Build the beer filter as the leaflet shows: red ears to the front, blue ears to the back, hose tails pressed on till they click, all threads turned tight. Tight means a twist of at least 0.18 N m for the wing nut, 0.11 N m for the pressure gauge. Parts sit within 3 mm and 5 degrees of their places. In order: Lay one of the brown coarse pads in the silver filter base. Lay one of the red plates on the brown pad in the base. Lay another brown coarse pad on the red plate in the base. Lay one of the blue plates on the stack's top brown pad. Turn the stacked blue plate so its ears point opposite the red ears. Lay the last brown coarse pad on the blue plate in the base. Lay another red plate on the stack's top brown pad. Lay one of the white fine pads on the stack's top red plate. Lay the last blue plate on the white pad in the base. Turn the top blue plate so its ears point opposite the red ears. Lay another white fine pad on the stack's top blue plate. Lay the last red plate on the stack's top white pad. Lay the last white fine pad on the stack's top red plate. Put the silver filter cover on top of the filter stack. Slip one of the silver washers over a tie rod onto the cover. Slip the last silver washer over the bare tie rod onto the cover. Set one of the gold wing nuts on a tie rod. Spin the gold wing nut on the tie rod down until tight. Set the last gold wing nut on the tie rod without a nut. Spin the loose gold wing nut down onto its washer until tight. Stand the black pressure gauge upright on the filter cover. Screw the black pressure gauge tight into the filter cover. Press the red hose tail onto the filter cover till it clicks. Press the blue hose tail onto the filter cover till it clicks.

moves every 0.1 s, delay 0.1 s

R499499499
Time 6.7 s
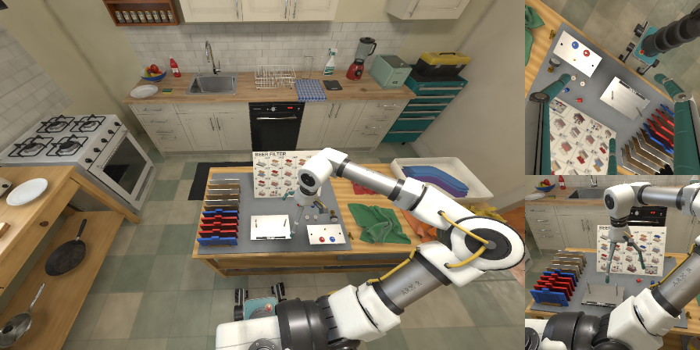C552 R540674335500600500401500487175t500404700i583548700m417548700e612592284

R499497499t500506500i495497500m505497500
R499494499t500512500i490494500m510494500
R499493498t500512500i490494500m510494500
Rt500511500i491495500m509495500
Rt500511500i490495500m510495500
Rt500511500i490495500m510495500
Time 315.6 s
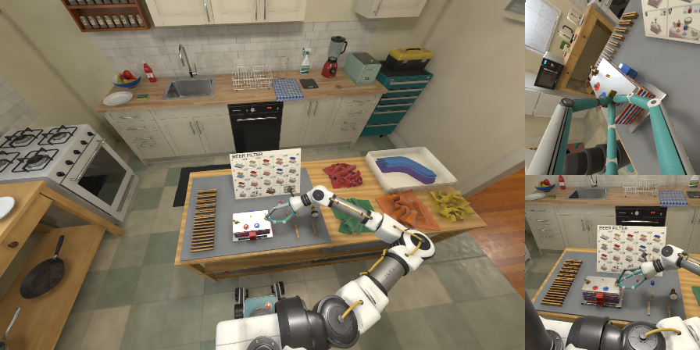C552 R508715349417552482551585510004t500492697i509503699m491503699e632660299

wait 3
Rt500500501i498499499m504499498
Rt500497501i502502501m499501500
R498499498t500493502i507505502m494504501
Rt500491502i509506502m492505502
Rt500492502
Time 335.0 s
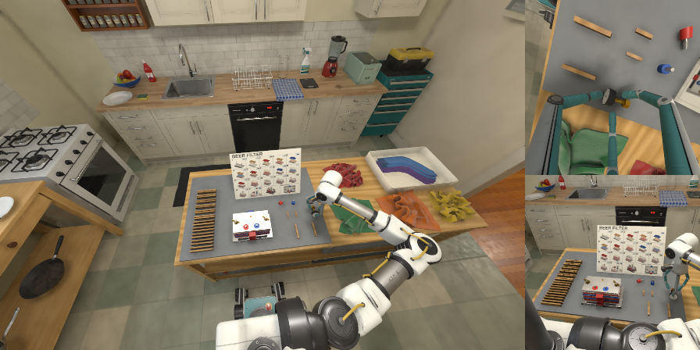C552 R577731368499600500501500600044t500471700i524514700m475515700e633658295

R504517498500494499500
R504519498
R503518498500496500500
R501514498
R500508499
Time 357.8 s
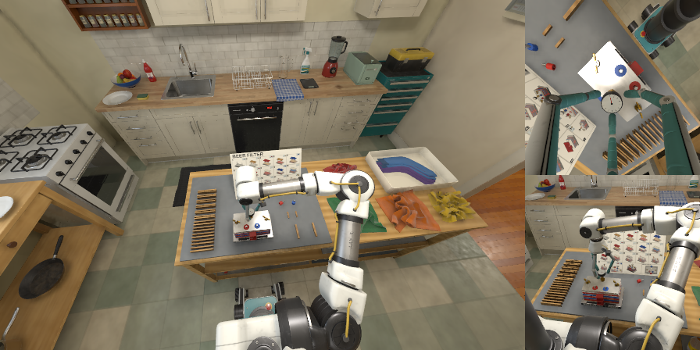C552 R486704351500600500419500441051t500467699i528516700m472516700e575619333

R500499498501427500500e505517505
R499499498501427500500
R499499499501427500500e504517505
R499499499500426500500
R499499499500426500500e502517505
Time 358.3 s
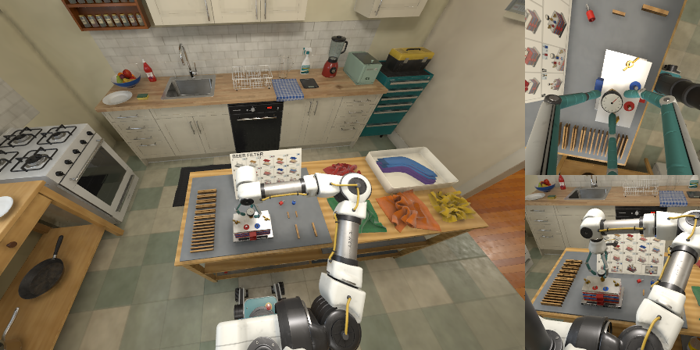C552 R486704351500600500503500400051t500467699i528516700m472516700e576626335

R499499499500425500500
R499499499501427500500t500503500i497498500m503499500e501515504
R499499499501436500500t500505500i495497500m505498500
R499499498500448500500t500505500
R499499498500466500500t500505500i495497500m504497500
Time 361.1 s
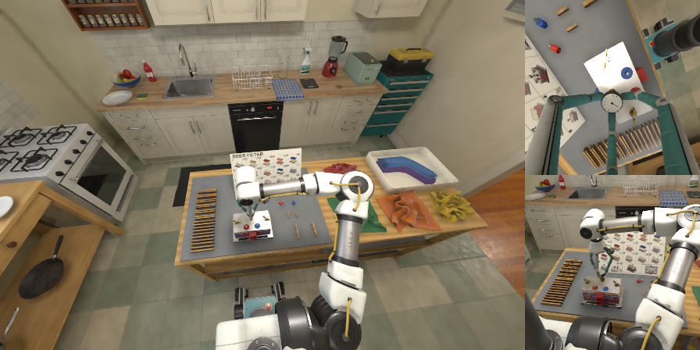C552 R486704351500600500413500451035t500475698i520513699m479511699e574617332

R499499498500573500500e495481492
R499499497500574500500
R499499497500574500500e493478490
R499499497500574500500i482487493m519490493
R499499497499574500500e491478490
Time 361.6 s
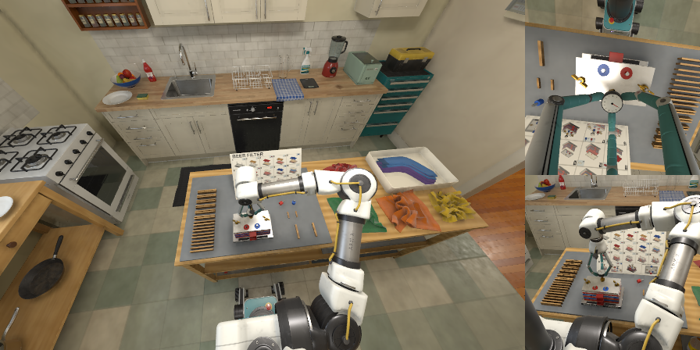C552 R486704351500600500411500545036t500475698i520514699m479511699e572609328

R499499497499573500500
R498499497499573500500i483486493m520490493
R498499497500572500500e489478488
R498499497500573500500
R498499497500574500500e485474484
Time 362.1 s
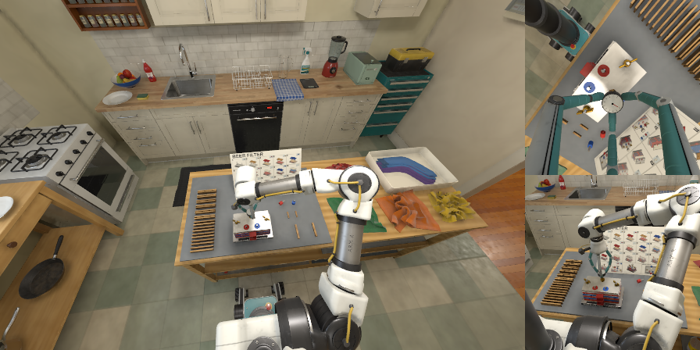C552 R486705351500600500487500599035t500476698i521513699m480512699e567601324

R498499497500574500500
R498499498500573500500e481474482
R497499498500568500500t500510497i485489495m514491495
R497499498500548500500t500503500i495496499m504497499
R497499498500521500500t500499500i500501500m499500500
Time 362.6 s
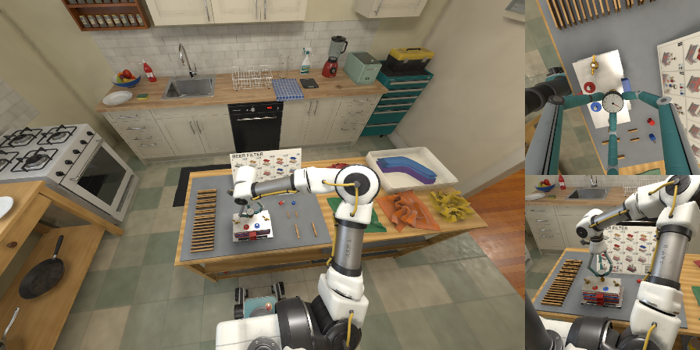C552 R486704351500600500573500568036t500476698i522514699m480513698e560591317

R498499499500486500500t500498500i501500500m499500500
R498499499500458500500t500498500i501500500m498500500e514516512
R499499499500439500500t500497500i502500500m498500500
R499499499500430500500t500497500i503501500m498502500e520525517
R499499499500427500500m498502500
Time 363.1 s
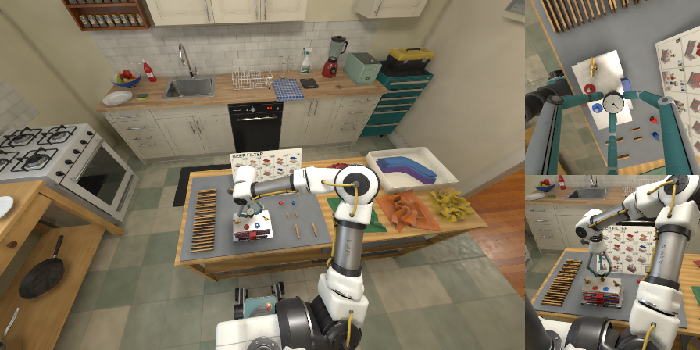C552 R486704351500600500550500587043t500473698i524515699m476514699e564596321

R499499499500426500500e518527516
R499499499500426500500t500499500m498501500
R499499499500426500500t500498501i501500500e515525513
R500499499500426500500t500497501m498500500
R500499499500427500500i501500500e512523511
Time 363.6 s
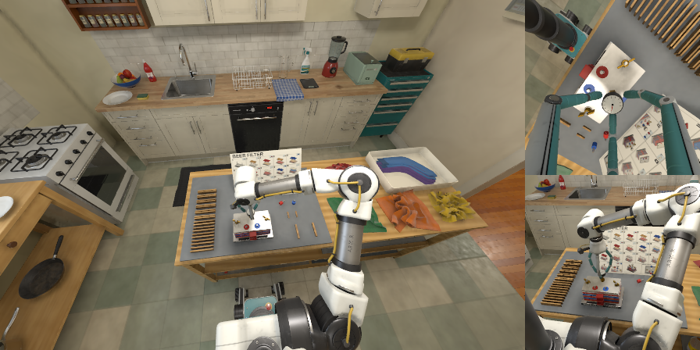C552 R486704351500600500455500590049t500470699i527516700m474516699e570606327

R499500498500427500500i501500500
R499499499500427500500e510523510
R499499499500426500500e509522509
R499499499500426500500
R499499499500425500500e507520508
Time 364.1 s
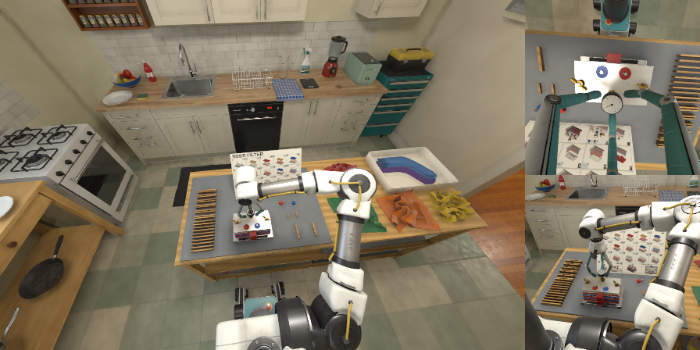C552 R486704351500600500401500513051t500468699i528516700m473516699e573614331

R499499499501426500500
R499499499501426500500e505519507
R499500498500427500500
R499499499500427500500e505519506
R499499499500427500500
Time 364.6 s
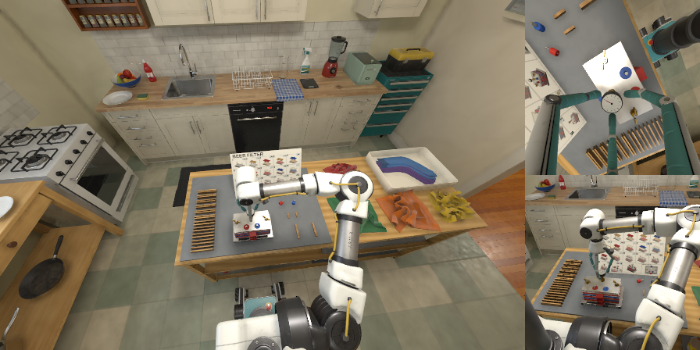C552 R486704351500600500434500425051t500468699i528516700m473516699e575622334

R499499499501426500500e504517505
R499499499501426500500
R499499499500426500500e504515504
R499499499500426500500
R499499499500426500500e502515504
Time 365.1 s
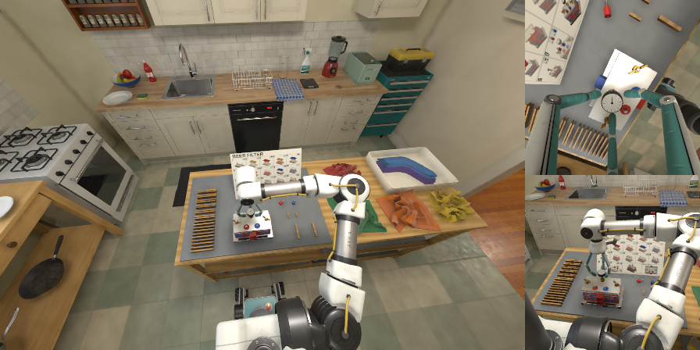C552 R486704351500600500526500403051t500468699i528516700m473516699e576628336

R499499498501428500500t500502500i498499500m502499500
R499499498501436500500t500504500i496497500m504498500
R499499499501447500500i496497500e502510502
R499499499500465500500t500504500i496497500m503498500
Rt500504501i496498500m503498501
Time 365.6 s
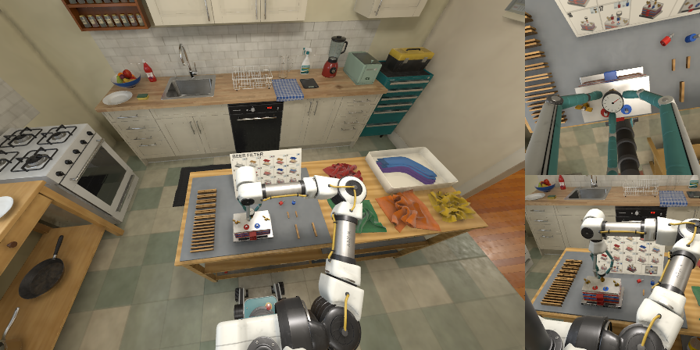C552 R486704351500600500590500457043t500472699i524514700m476514699e576632337

Rt500504501m503498501
Rt500503499i494496498m505497499
Rt500508497i487492496m511494496
Rm511494496
Rt500509497i486491495m511494496
Rm512494496
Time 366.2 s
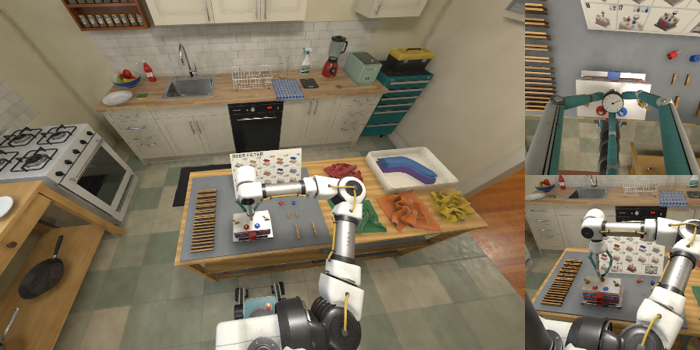C552 R486704351500600500594500467036t500475699i522513699m479511699e576632336

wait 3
R499498498
hold
hold
R499498498500516500500
R499498498500533500500
R499498498500551500500e501490497
R499498498500563500500
R499498498500569500500t500511497i483491495m513493496
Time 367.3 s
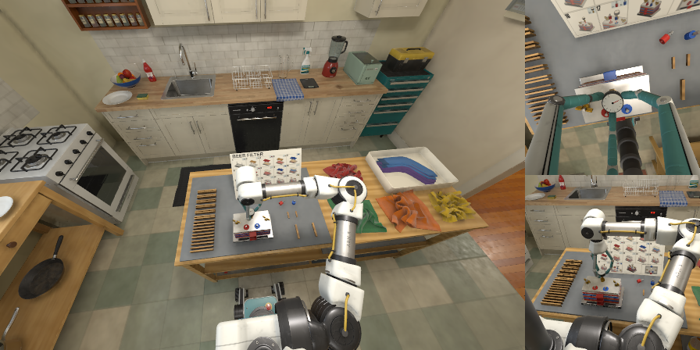C552 R486704351500600500572500431036t500475699i523512699m480512699e576630336

R499498498500571500500t500513497i481490494m515492495e500484495
R499498498500572500500t500515496i479489493m517491494
R499498498500573500500
R499498498500574500500e499485495
R500498498500575500500
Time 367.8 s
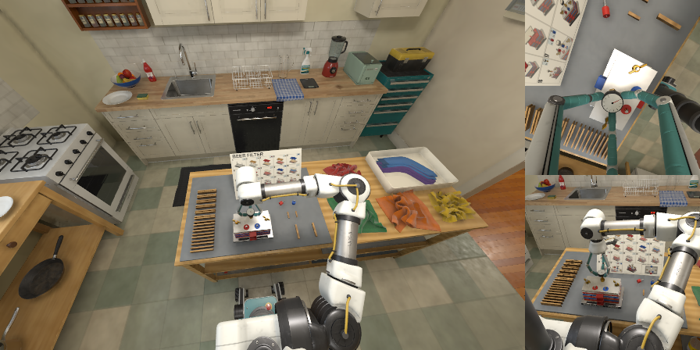C552 R486704351499600500485500401036t500475699i522512699m480511699e576625334

R500498498499575500500e498483494
R500498498499575500500
R499498498499574500500e497481493
R499498497500573500500
R499498497500573500500
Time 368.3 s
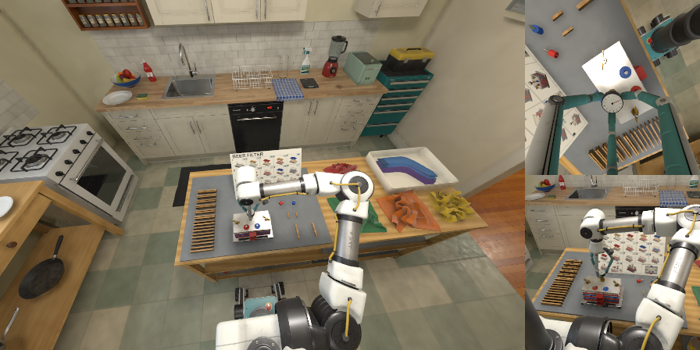C552 R486705351500600500409500458036t500475699i521512699m479511699e574618332

R499498497500573500500e495481492
R499498497500574500500
R499498497499574500500t500514496i482488493m519492494e493479491
R499498497500575500500
R498498497499575500500e492479490
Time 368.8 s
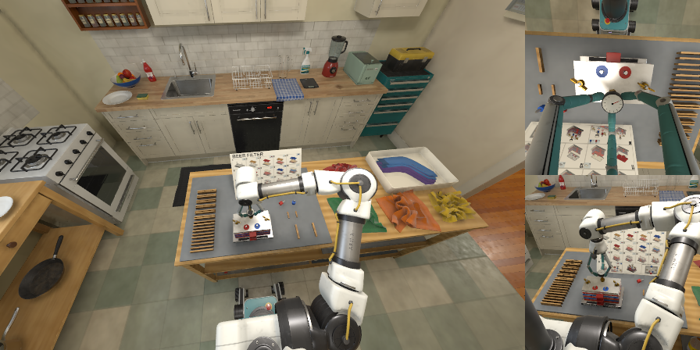C552 R486705351500600500415500552036t500476698i521513699m478512699e572610328

R498498497500574500500
R498498497500573500500i482486493m520491494e490478488
R498498497500573500500
R498498497500573500500e487476487
R498498498500574500500
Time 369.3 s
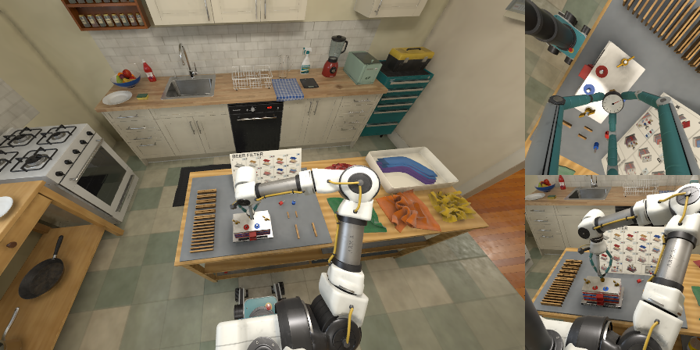C552 R486704351500600500496500600036t500477698i522513699m479513699e568601324

R498498498500574500500e484474484
R498499498500573500500t500512497i479487493m518489494
R498498498500568500500t500509498i484490495m513492496e482476483
R498498498500548500500t500503500i495497499m504497499
R498498498500522500500t500499500i501500500m500501500
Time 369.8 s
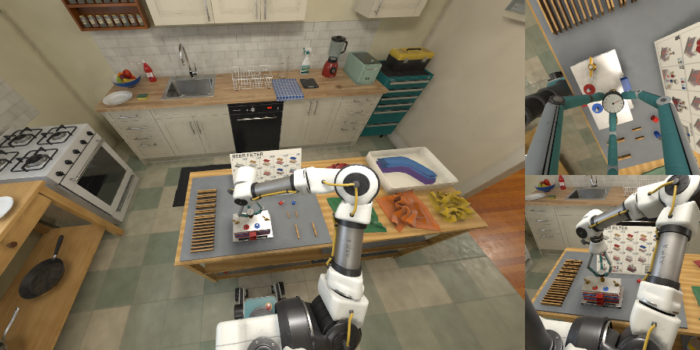C552 R486705351500600500577500564036t500476698i523513699m480513699e561592318

R498499498500487500500i501500500m499501500
R498499499500459500500t500498500i501500500m498501500e515517512
R499499499500439500500t500497500i501500500m498500500
R500499500500430500500t500495500i503502500m496502500e520526517
R500499499500427500500t500495501m495502500
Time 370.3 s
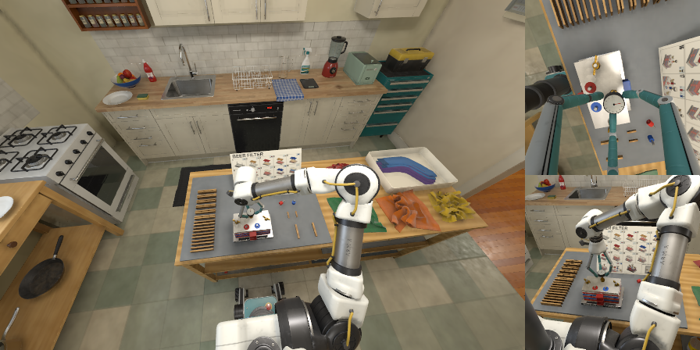C552 R486705351500600500541500591044t500472698i526514700m476515699e565597322

R500499499500426500500t500496501e517526515
R499499499500425500500
R499499499500425500500t500499500e514525513
R499499499500426500500t500499500
R499499499500428500500e511523511
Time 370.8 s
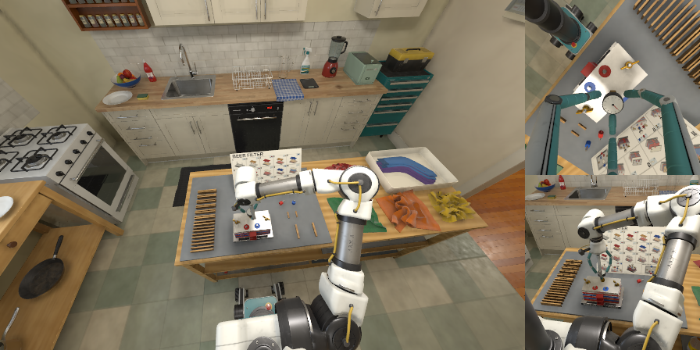C552 R486704351500600500446500584051t500468699i528516700m472516699e570606327

R499499499500428500500
R499499499500427500500e509523510
R499499499500426500500
R499499499500425500500e508520508
R499499499500425500500
